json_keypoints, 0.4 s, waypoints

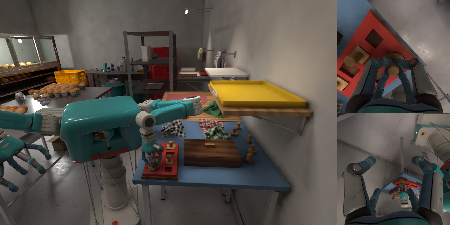R 497 -239 210, 6 42 -91, -72 65 24, 100, tips 0 -57 123, 56 0 123, 0 56 123, -56 0 123. L 431 168 53, 11 7 -99, 87 -49 6, 13, tips 0 13 122, 13 0 122, 0 -13 123, -13 0 122. Base. Camera 1055 -24 567, -85 37 -38, 41 91 -2
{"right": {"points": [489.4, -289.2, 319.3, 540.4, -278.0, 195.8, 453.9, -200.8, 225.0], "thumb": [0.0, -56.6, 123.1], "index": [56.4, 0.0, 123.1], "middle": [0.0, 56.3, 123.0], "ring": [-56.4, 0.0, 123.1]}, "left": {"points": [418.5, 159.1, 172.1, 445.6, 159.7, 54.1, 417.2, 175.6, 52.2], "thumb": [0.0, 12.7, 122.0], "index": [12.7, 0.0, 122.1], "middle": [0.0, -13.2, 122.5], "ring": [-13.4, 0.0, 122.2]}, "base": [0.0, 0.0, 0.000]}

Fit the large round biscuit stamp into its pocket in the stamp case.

{"right": {"points": [489.2, -289.2, 319.3, 540.5, -278.1, 195.8, 453.8, -200.7, 225.0], "thumb": [0.0, -56.7, 123.0], "index": [56.7, 0.0, 123.1], "middle": [0.0, 56.6, 123.0], "ring": [-56.7, 0.0, 122.9]}, "left": {"points": [417.9, 158.7, 162.6, 439.4, 162.3, 44.2, 422.0, 172.1, 43.0], "thumb": [0.0, 2.5, 115.9], "index": [-2.3, -2.0, 113.1], "middle": [-2.0, 6.6, 109.7], "ring": [4.6, -2.0, 112.2]}, "base": [-0.3, 0.0, 0.000]}
